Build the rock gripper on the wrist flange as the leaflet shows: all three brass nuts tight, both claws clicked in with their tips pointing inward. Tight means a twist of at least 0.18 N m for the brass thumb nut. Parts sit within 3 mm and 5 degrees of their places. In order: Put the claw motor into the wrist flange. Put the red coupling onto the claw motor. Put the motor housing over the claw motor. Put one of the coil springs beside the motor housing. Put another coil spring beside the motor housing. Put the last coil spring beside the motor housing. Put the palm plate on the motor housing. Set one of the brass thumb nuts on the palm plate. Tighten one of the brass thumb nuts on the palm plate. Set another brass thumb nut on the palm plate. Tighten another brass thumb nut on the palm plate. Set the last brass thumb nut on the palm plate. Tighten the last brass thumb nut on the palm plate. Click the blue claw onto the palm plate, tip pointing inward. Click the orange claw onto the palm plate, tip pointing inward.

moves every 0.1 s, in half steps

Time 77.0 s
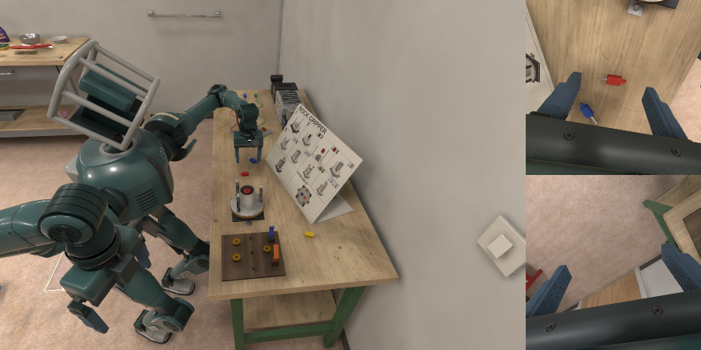C541 R442625308500600500529500596110e371592304 L491678475500600500401500488074e457639537

L516514611500482500500
L516516613500482500500
L518514614502482500500
L518514612502482498500
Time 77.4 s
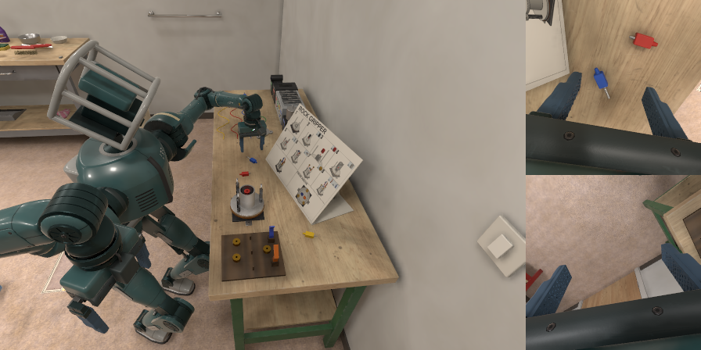C541 R442625308499600500529500596110e371592304 L494681498500600500403500475074e440646544

L516514611502482498500e445522510
L516514611502482500500e455522507
L518514612502482500500e468516504
L518514612502482500500e476510502
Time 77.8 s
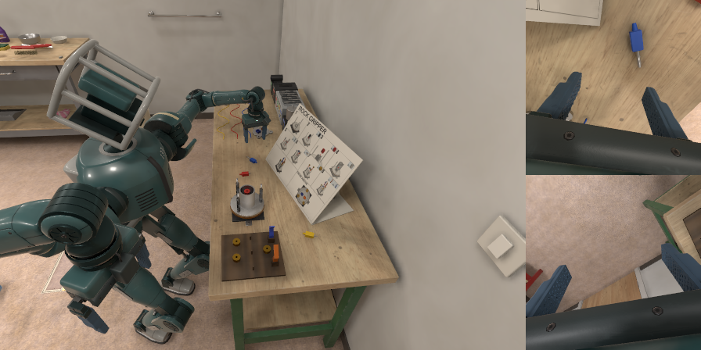C541 R442625308499600500529500596110e371592304 L497684521500600500407500462074e431650545

L516514611502484498500e478504502
L516514611502484498500e486504501
L518514612502482498500e500500500
L520514614500482500500e510498499
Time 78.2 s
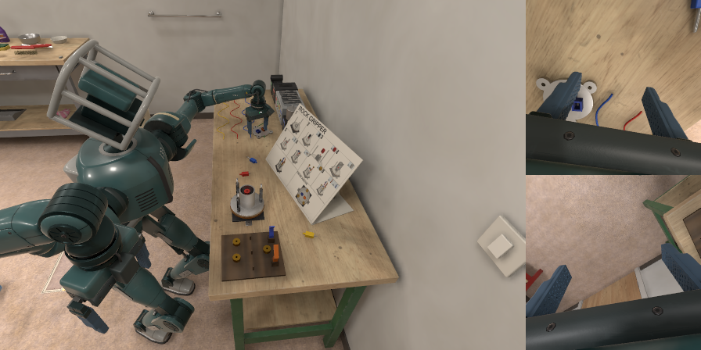C541 R442625308500600500529500596110e371592304 L500687545500600500413500451074e428651546

L518514610502482500500
L518512606502484498500
L517514596502486498500
L515518573502488498500
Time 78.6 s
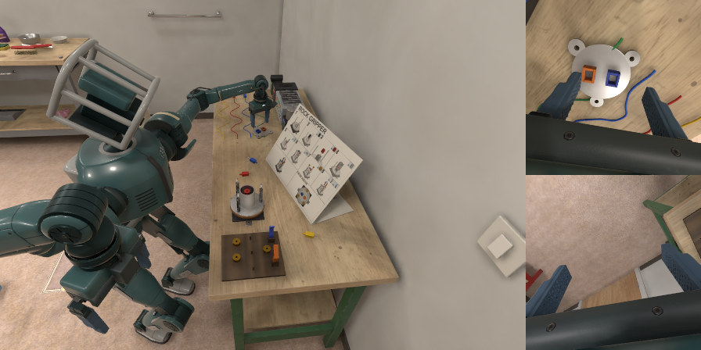C541 R442625308500600500529500596110e371592304 L503690566500600500419500442074e432649545

L511524545502492500500
L506524521
L504522506
L502514500
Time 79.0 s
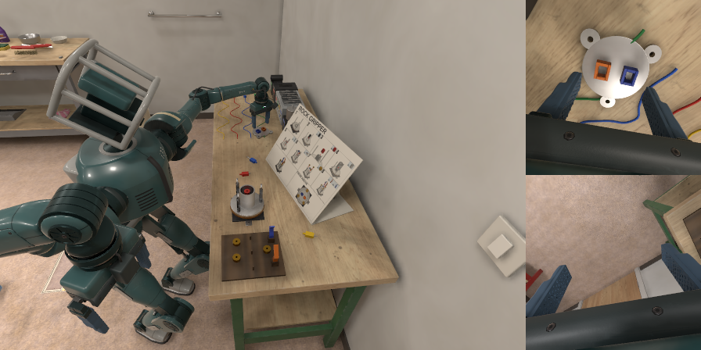C541 R442625308500600500529500596110e371592304 L504695570500600500420500440074e434648545

hold
hold
hold
L502516494
L505530490
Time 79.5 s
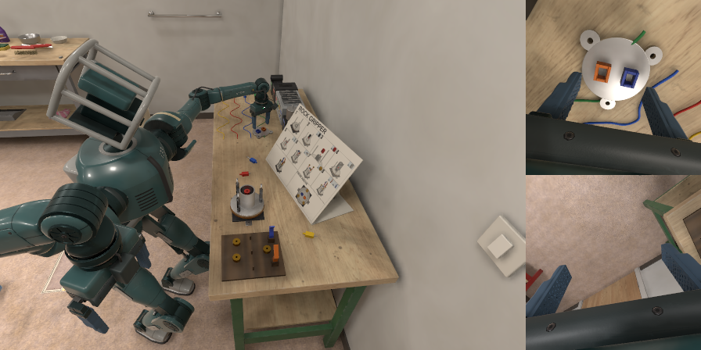C541 R442625308499600500529500596110e371592304 L504696569500600500420500440074e433648545

L503534492
L502526496e500506500
L500516498e498506500
Le500504500
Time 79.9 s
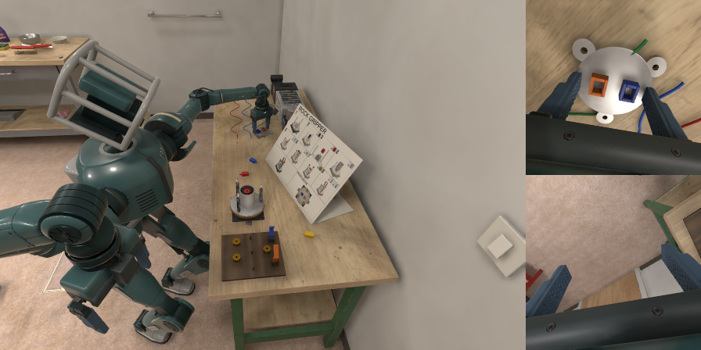C541 R442625308499600500529500596110e371592304 L505702568500600500420500440074e433649545

hold
hold
L500500502500502500472
hold
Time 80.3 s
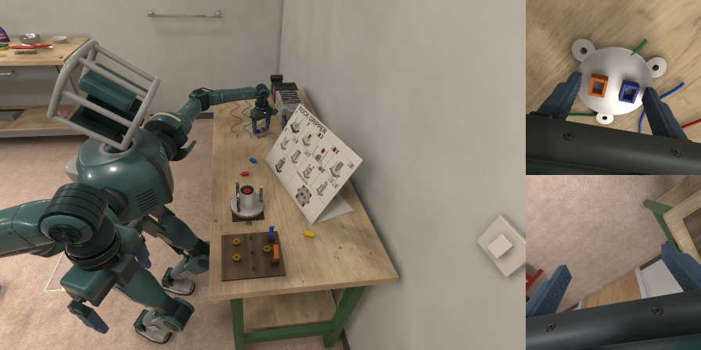C541 R442625308499600500529500596110e371592304 L505702568500600500420500440074e433649545

hold
hold
hold
hold
L500496498
